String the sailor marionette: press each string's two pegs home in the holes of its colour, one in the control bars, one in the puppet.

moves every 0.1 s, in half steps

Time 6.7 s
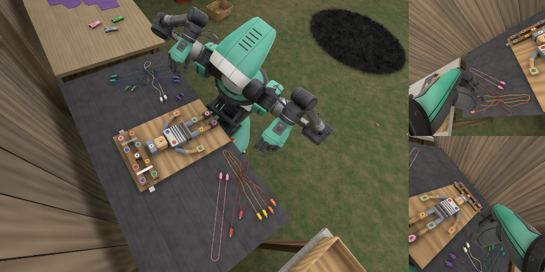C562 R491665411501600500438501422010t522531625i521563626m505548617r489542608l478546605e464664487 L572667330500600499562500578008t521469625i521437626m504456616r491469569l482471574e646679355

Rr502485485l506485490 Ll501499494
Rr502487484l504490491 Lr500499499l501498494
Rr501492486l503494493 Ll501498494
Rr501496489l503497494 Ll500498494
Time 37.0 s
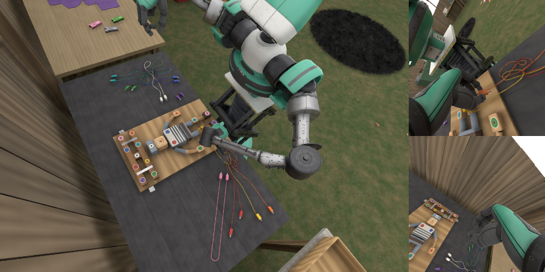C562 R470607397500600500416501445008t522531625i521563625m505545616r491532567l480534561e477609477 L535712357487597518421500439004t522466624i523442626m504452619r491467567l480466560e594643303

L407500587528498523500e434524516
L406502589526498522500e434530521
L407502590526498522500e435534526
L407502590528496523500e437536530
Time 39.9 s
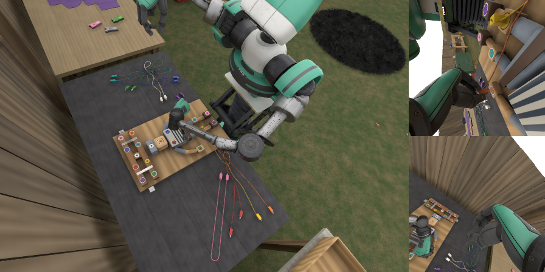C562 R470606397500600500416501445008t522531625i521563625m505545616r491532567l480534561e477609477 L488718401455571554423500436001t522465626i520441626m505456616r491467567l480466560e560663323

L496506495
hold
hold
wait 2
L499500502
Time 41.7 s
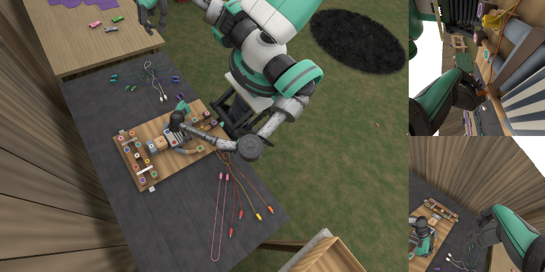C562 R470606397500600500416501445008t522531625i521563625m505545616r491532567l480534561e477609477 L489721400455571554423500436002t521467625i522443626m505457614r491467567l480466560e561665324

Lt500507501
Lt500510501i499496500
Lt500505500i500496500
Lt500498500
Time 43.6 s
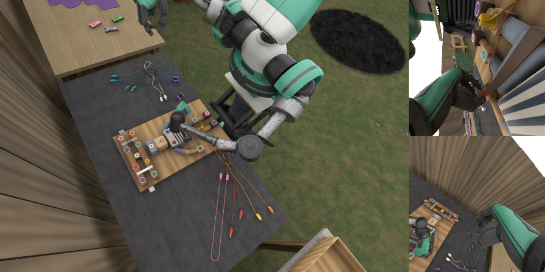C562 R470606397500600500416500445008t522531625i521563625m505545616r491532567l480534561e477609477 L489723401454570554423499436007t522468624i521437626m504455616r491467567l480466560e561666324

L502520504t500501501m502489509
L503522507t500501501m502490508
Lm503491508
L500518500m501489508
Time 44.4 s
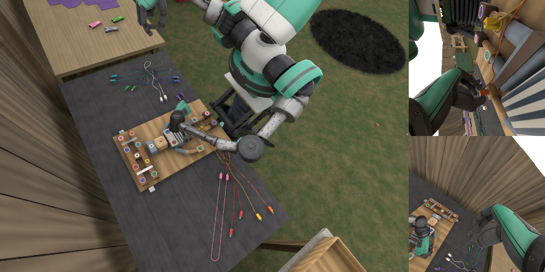C562 R469607397501600500416501445008t522531625i521563625m505545616r491532567l480534561e477609477 L489720400455571554423500436013t522469624i521437626m503444625r491467567l480466560e561664323

Lt500501500m501509493
Lm502510493
hold
L506490494m500503498
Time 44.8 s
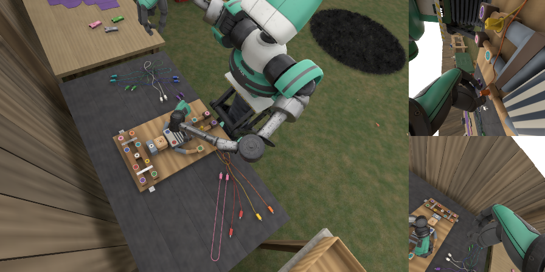C562 R470606397500600500416500445008t522531625i521563625m505545616r491532567l480534561e477609477 L489720400455571554423500436009t522470624i521437626m505454617r491467567l480466560e561664323

L518474483498502499500
L533462464493506496500m500501499
L546458442486514488500
L554466421478520483500e515448469
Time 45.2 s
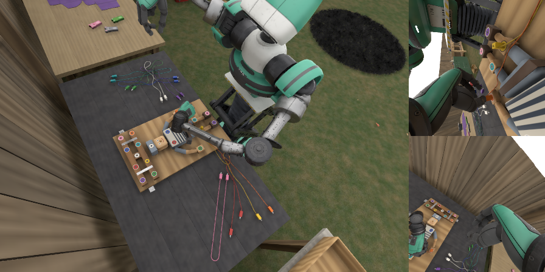C562 R470606397500600500416501445008t522531625i521563625m505545616r491532567l480534561e477609477 L496713391461576552420500441008t522470624i521437626m504456616r491467567l480466560e565660318

L563478405471524479500e513444473
L567490398467528478500e515450477
L569494395464528479500e518456480
L570498393463528480500e519460482
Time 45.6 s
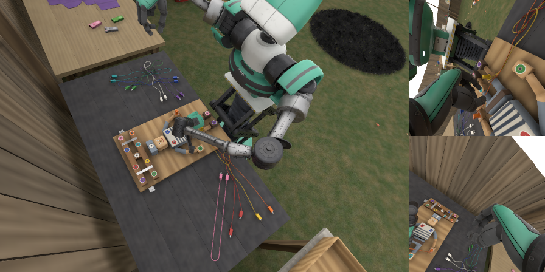C562 R470606397501600500416501445008t522531625i521563625m505545616r491532567l480534561e477609477 L510712370480590538410499456008t522470624i521437626m505456616r491467567l480466560e569650313

L572498394463528480500e521464483
L573498397463528483500e527466482
L571498396461528486500e528466483
L572500394460528488500e534468482
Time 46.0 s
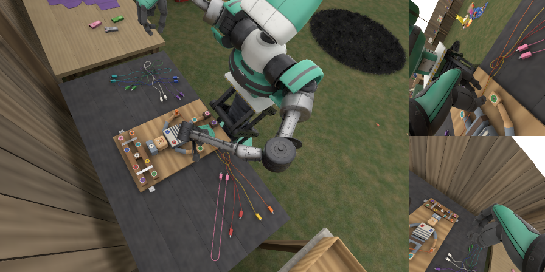C562 R470606397501600500416501445008t522531625i521563625m505545616r491532567l480534561e477609477 L525712348495599516404499473008t522470624i521437626m505456616r491467567l480466560e575642309

L574500395460528488500e538472482
L575500396459528490500e545476482
L574498395459528492500e549476484
L574502395458528494500
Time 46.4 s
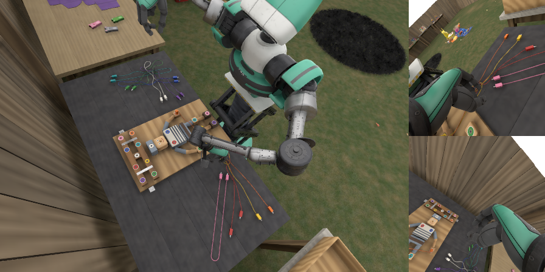C562 R470606397501600500416501445008t522531625i521563625m505545616r491532567l480534561e477609477 L539712327500599490400499492008t522470624i521437626m505456616r491467567l480466560e584637305

L577506395459528497500
L577516398458528499500
L575526396458528501500
L576540399457528503500e571504494
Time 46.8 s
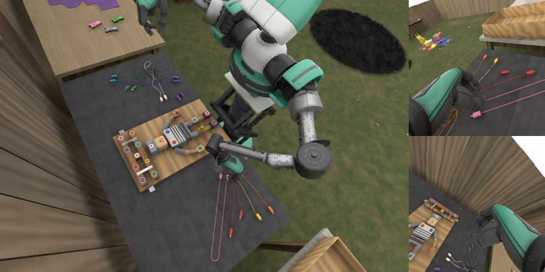C562 R470607397501600500416501445008t522531625i521563625m505545616r491532567l480534561e477609477 L554715305495593464401499512008t522470624i521437626m505456616r491467567l480466560e598636302

L575550401459526504500e569508497
L568552411462526504500
L558548423468522505500
L546538442475516505500e547522505
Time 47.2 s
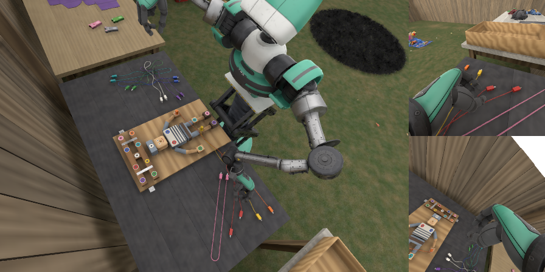C562 R470606397500600500416501445008t522531625i521563625m505545616r491532567l480534561e477609477 L565724289485583446403500526008t522470624i521437626m505456616r491467567l480466560e611639302

L533528457485510505500e537518505
L522518474492506502500e526516505
Le511506502
L502502497
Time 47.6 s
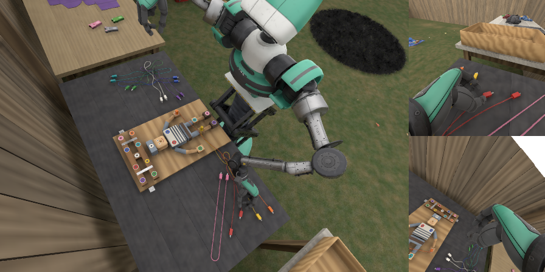C562 R470606397500600500416501445008t522531625i521563625m505545616r491532567l480534561e477609477 L569728283481579441405500531008t522470624i521437626m505456616r491467567l480466560e617641303

hold
hold
L497516491
L495532482500502500500
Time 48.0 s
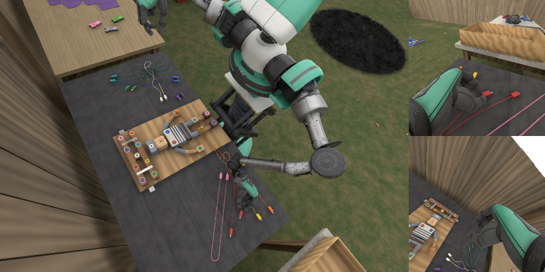C562 R470606397500600500416500445008t522531625i521563625m505545616r491532567l480534561e477609477 L568730282481579441405500531008t522470624i521437626m505456616r491467567l480466560e616641303

L495536478e490520501
L493528481
L497518486
L498510492
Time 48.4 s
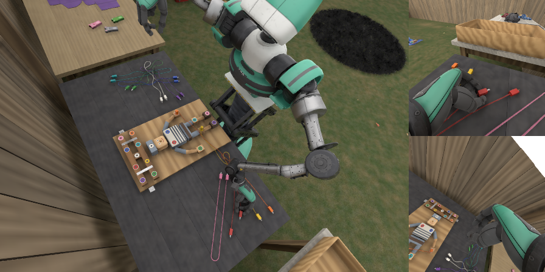C562 R470606397500600500416500445008t522531625i521563625m505545616r491532567l480534561e477609477 L567735279481579441405500531008t522470624i521437626m505457615r491467567l480466560e613645303

L499504497
hold
L498504499
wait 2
L498502499t500495501i500504500m500498503
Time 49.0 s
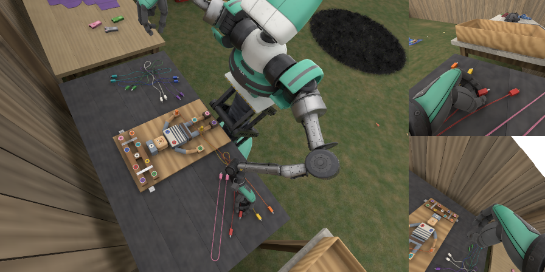C562 R470606397500600500416500445008t522531625i521563625m505545616r491532567l480534561e477609477 L567735278481579441405500532007t522470624i521437626m505457614r491467567l480466560e613645303

Lm500498502
Li500504500
Lt499495499i500504499
Lt499494498i499504499
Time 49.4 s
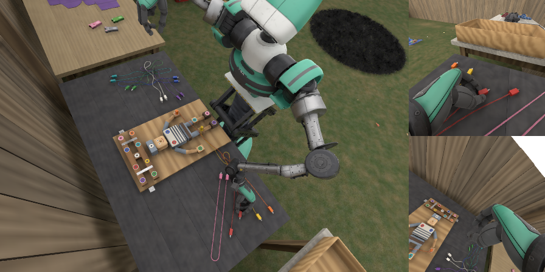C562 R470606397500600500416500445008t522531625i521563625m505545616r491532567l480534561e477609477 L567735279480579441405500532002t522466625i522440626m505457614r491467567l480466560e613645303

Lt499493497
Lt501493497i499504500
hold
Li500506499
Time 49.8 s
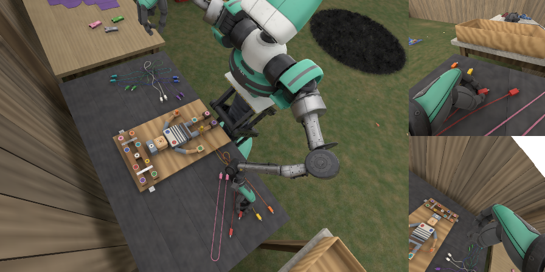C562 R470606397500600500416500445008t522531625i521563625m505545616r491532567l480534561e477609477 L567735278480579441405500532000t522463624i521439627m505457614r491467567l480466560e613645303

Lt501495499i500509497
Lt501495500
hold
hold
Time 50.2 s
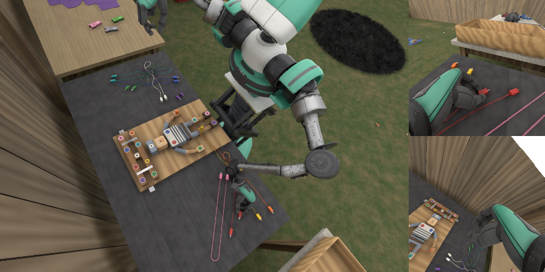C562 R470606397500600500416500445008t522531625i521563625m505545616r491532567l480534561e477609477 L567735278480579441405500532001t522465625i521441626m505457614r491467567l480466560e613645303

L496480502503498499500
L490454508506494499500
L471428522517484497500
L452416540529474493500
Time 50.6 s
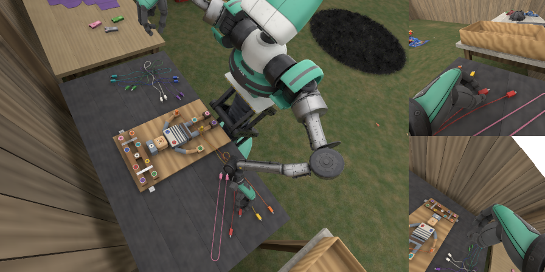C562 R470606397500600500416501445008t522531625i521563625m505545616r491532567l480534561e477609477 L564725281486583446403499525002t522465626i521441626m505455616r491467567l480466560e615642303

L431412558540466493500
L420418567548462493500
L410434575550460497500e412470499
L406450582550460500500e406472505
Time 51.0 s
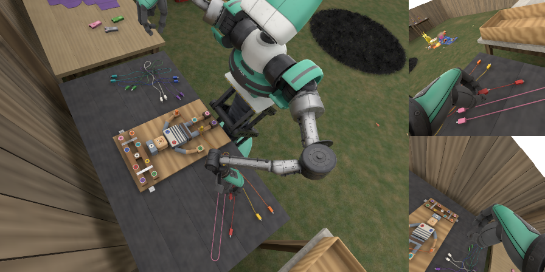C562 R470607397500600500416501445008t522531625i521563625m505545616r491532567l480534561e477609477 L549711295500596472400500499002t522465626i521441626m505455616r491467567l480466560e602637302

L403468585550458504500e414488510
L402484587551458507500e421506515
L401496588550458511500e430518516
L403500589548460515500e441526516
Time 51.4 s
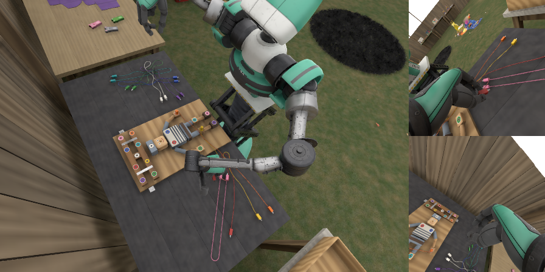C562 R470607397500600500416501446008t522531625i521563625m505545616r491532567l480534561e477609477 L530708314499600505404500471002t522465626i521441626m505455616r491467567l480466560e586637305

L404500588547460519500e457530515
L407502587546458521500e467530514
L408504588544458524500e478540512
L408502588542458528500e487544508
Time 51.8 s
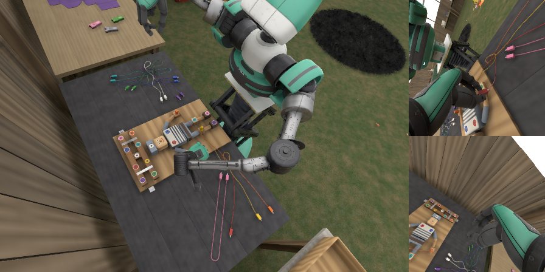C562 R470606397500600500416501445008t522531625i521563625m505545616r491532567l480534561e477609477 L513708330483594529414500449002t522465626i521441626m505455616r491467567l480466560e578643307

L407506590540458531500e497544508
L410508589538458533500e501542506
L422512578532464531500
L437516564524470525500
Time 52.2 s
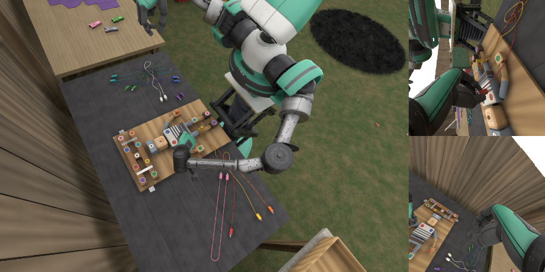C562 R470607397501600500416501445008t522531625i521563625m505545616r491532567l480534561e477609477 L493709349453577543433500426002t522465626i521441626m505455616r491467567l480466560e577652309

L454516549516480520500
L467516536508488513500
L482516520
L493516507
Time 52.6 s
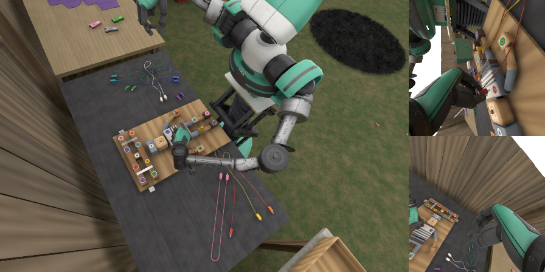C562 R470606397500600500416501445008t522531625i521563625m505545616r491532567l480534561e477609477 L487712355445571544438500422002t522465626i521441626m505455616r491467567l480466560e577657311

hold
hold
hold
L499506497
L499510497
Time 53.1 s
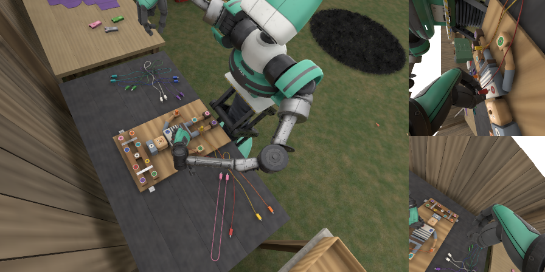C562 R470606397500600500416501445008t522531625i521563625m505545616r491532567l480534561e477609477 L487713355444571544438500421002t522465626i521441626m505455616r491467567l480466560e576657311

L499508497
hold
hold
hold
L500502500
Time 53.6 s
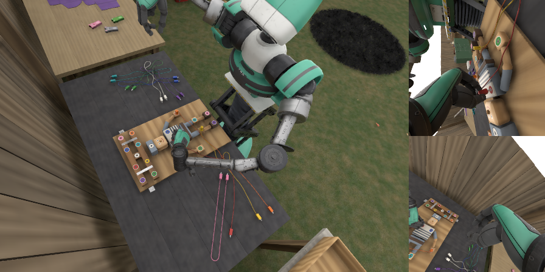C562 R470606397500600500416501445008t522531625i521563625m505545616r491532567l480534561e477609477 L487715355445571544438500421002t522465626i521441626m505455616r491467567l480466560e576658311

L499504502
L499506502
L500508500
L506510499e503498499
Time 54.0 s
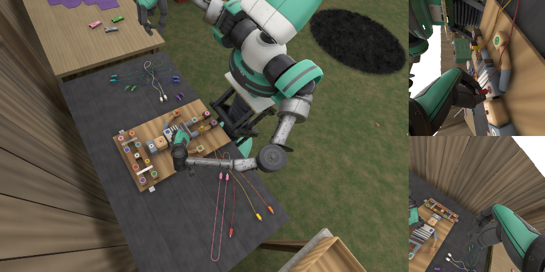C562 R470606397500600500416501445008t522531625i521563625m505545616r491532567l480534561e477609477 L487716355444571544438500421002t522465626i521442626m505455616r491467567l480466560e576659312

L510512499e507498497
L507508500
hold
hold
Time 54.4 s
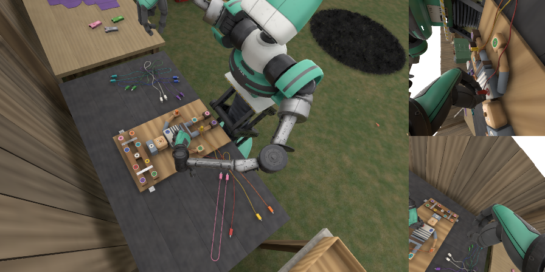C562 R470606397500600500416501445008t522531625i521563625m505545616r491532567l480534561e477609477 L488717355444571544438500421002t522466626i521442626m505455616r491467567l480466560e577658311

hold
Lt503506499i500496500
Lt505504498m500500501
Lt506504498i499496500
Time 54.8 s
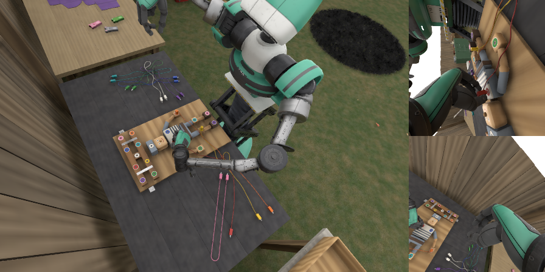C562 R470606397500600500416501445008t522531625i521563625m505545616r491532567l480534561e477609477 L488717355444571544438500421007t526469624i521439626m505456615r491467567l480466560e577658311

Lt500506500i500497500m500499502
Lt497505501i500499500m500498502
Lt496503501m500497502
Lt498500501m499496503
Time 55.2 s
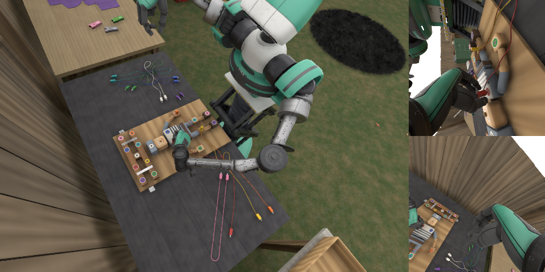C562 R470606397500600500416500445008t522531625i521563625m505545616r491532567l480534561e477609477 L488717355444571544438500421012t524474625i521437626m505456616r491467567l480466560e577658311

Lm499495503
Li500501500
Lm500497501
hold
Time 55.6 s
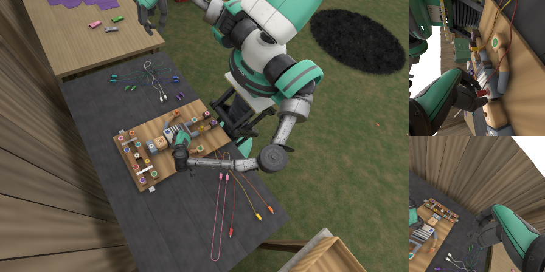C562 R470606397500600500416501445008t522531625i521563625m505545616r491532567l480534561e477609477 L488717355444571544438500421012t524473625i521438626m504454617r491467567l480466560e577658311

Lm501500500
Lm500502500
L500504500m500503500
L501508498m500503500
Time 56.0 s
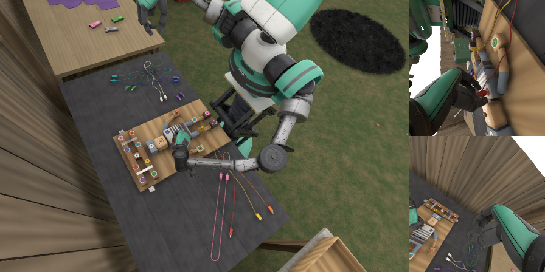C562 R470606397500600500416501445008t522531625i521563625m505545616r491532567l480534561e477609477 L488717355444571544438500421011t524473625i521438626m505457616r491467567l480466560e577658311

L502510501m500501501
L502512501m500497502
L502514501m500493504
L502516501m500488506
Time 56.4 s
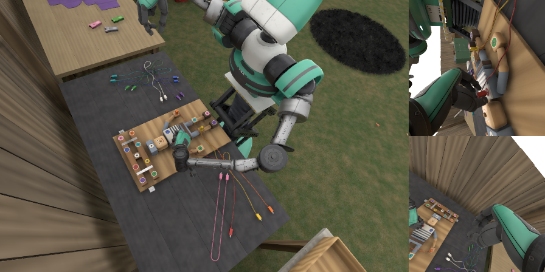C562 R470606397500600500416500445008t522531625i521563625m505545616r491532567l480534561e477609477 L488718355444570544438499422010t524473625i521438626m505460613r491467567l480466560e577659311

L502518501m500484509
L502522501m499480511
L500520500m498484510
L502520504m498490508
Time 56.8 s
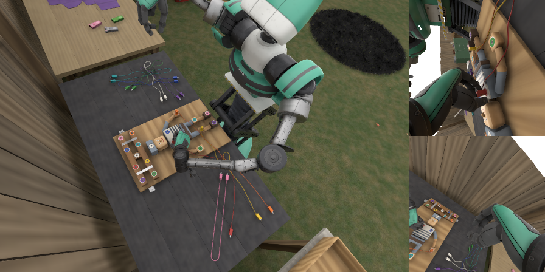C562 R470606397500600500416500445008t522531625i521563625m505545616r491532567l480534561e477609477 L488719355444570544438499421013t524473625i521438626m504452616r491467567l480466560e577659312

L503520507m498495506
L501520506499500497500m499499505
L501506498m500501504
L500484488m501501504
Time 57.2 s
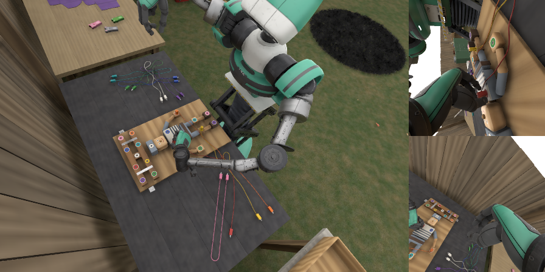C562 R470606397500600500416500445008t522531625i521563625m505545616r491532567l480534561e477609477 L488719356444570544438499421011t524473625i521438626m505456616r491467567l480466560e577660312

L500474486m501499505
Lt499500500m501500501
L501492498t499498500i500499500m500500498
Lm499500497
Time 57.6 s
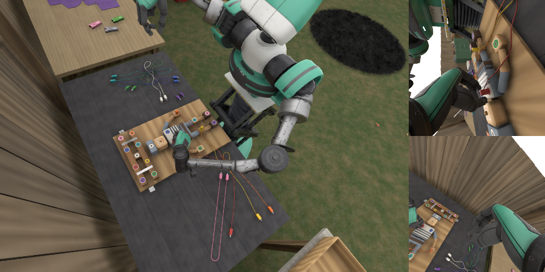C562 R470606397500600500416501445008t522531625i521563625m505545616r491532567l480534561e477609477 L488716354444571543438500421011t523473625i521437626m505456618r491467567l480466560e577658311

Li501501499m499500497
R499504502 L503496499i500501500
R490518508498506499500e502504523 L513484492t499499500e514486490
R481538518497514498500e505508544 L524466482498496499500e529474481
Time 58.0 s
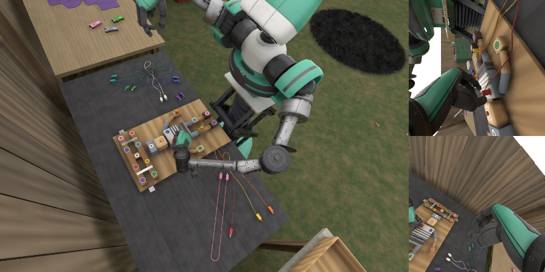C562 R468609398501600500415501448008t522531625i521563625m505545616r491532567l480534561e477609478 L490714353444571543438500421009t523471625i521438626m505456616r491467567l480466560e578658310

R469562532493524496500e508516568 L535444468496488492500t499499499i500499499e546462473
R463582542489532495500e508532575 L542426458492482487500t499499499e558454471
R455600547486538493500e509550578 L544414448489476481500e561446473
R452608547484540495500 L546408442488472478500e558444478
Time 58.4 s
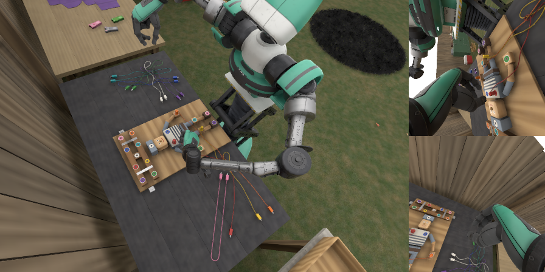C562 R461626406504600491405501468008t522531625i521563625m505545616r491532567l480534561e479615492 L498699343446579531450500413009t522470624i521437625m505456616r491467567l480466560e589649305

R451612549484542495500 L545406436489470476500e556446484
R453610550485544497500 L547410433491470477500e553452489
R453610550485544497500 L552422424491470477500e552460494
R453610550484542499500 L558438416492470476500e553468496
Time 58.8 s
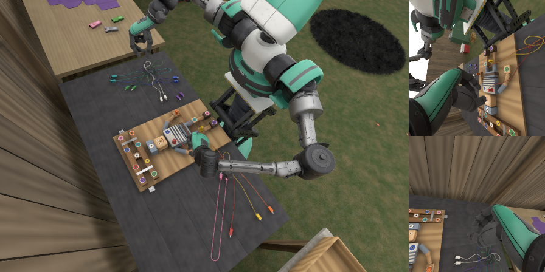C562 R452645414502598481400501493008t522531625i521563625m505545616r491532567l480534561e482626506 L507685331453587516467500406009t521470624i521437625m505456616r491467567l480466560e600639302

R454610549483542501500 L562460409493470474500e549478499
R454614549484544502500 L564480406496470473500e545488501
R454610549483544503500 L565490401496470473500e539492502
R454610549485544505500 L565496401498472474500e534492503
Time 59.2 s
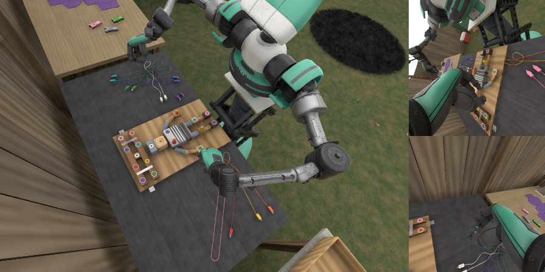C562 R442670425492595469404501527008t522531625i521563625m505545616r491532567l480534561e488633515 L521679309469595503490500401009t521470624i521437625m505456616r491467567l480466560e610635302

R454612549485544505500 L559502414498474477500
R454610549486544507500 L546498430498478482500
R451608552486542507500 L534498448499486487500
R446602556487542508500 L524500463500494493500
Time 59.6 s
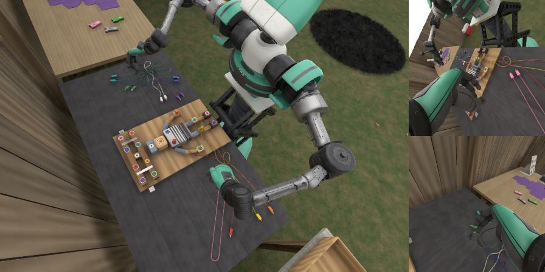C562 R432692435478591465415501553008t522531625i521563625m505545616r491532567l480534561e491638518 L531679295479598500503500400009t521470624i521437625m505456616r491467567l480466560e613635302

R440594561487544508500 L512500482499498497500
R434586567488544511500
R429580571488544511500 L500500500
R427576574490544512500
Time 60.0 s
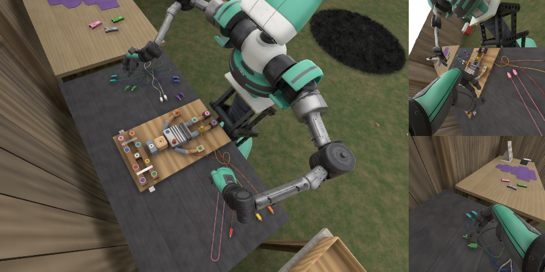C562 R420708447464587466432500573008t522531625i521563625m505545616r491532567l480534561e490642517 L532679294480598499504500400009t521470624i521437625m505456616r491467567l480466560e614635302

R426574573490544512500
R428570570491544513500e474516466
R436562561494538513500
R447548551495530511500
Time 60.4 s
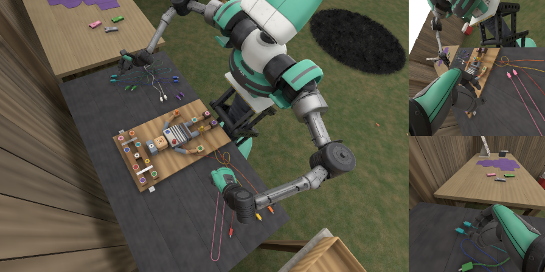C562 R404723462446580475458500591008t522531625i521563625m505545616r491532567l480534561e486645511 L532679294480598499504500400009t521470624i521437625m505456616r491467567l480466560e614635303

R462538540497520508500
R471524526498512503500
R484512513499506502500
hold
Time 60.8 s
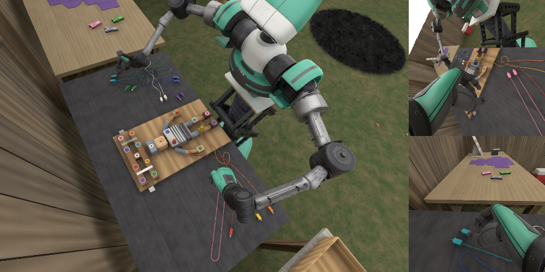C562 R399728467442579478465501593008t522531625i521563625m505545616r491532567l480534561e484648508 L532679294480598499504500400009t521470624i521437625m505456616r491467567l480466560e614635303

hold
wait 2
R504500479
R506502458
R507504449
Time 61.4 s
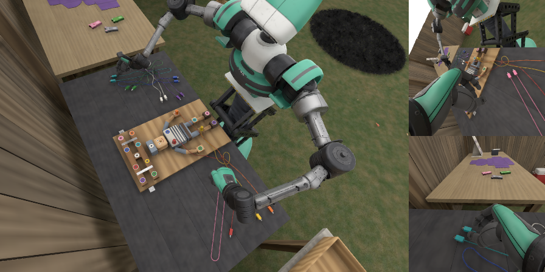C562 R400728464442578478465500594008t522531625i521563625m505545616r491532567l480534561e483649506 L532679294480598499504500400009t521470624i521437625m505456616r491467567l480466560e614635303

R505502460
R503500478
R501500491
hold
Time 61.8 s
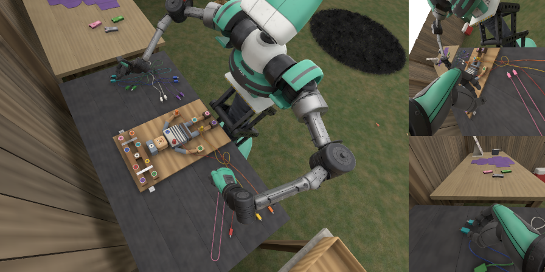C562 R400728458442578478465500594008t522531625i521563625m505545616r491532567l480534561e481650503 L532679294480598499504500400009t521470624i521437625m505456616r491467567l480466560e614635302

hold
hold
R488514497
R477530492
R475536491
